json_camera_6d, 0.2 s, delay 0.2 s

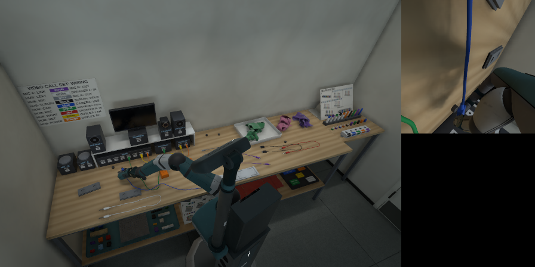R -555 265 1552, -41 -26 87, -83 50 -25, 4, tips 16 32 124, 16 58 125, 7 45 63. Base. Camera 1282, 3 -75 -66
{"arm": {"position": [-0.555, 0.265, 1.552], "rotation": [0.368, 0.830, 0.418, -0.832, 0.495, -0.250], "gripper": 0.004, "thumb": [0.016, 0.032, 0.124], "index": [0.016, 0.058, 0.125], "middle": [0.007, 0.045, 0.063]}, "base": [0.000, 0.000, 0.000]}

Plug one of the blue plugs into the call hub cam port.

{"arm": {"position": [-0.555, 0.259, 1.546], "rotation": [0.369, 0.830, 0.417, -0.832, 0.495, -0.249], "gripper": 0.000, "thumb": [0.018, 0.048, 0.119], "index": [0.019, 0.042, 0.119], "middle": [0.007, 0.045, 0.063]}, "base": [0.000, 0.000, -0.001]}
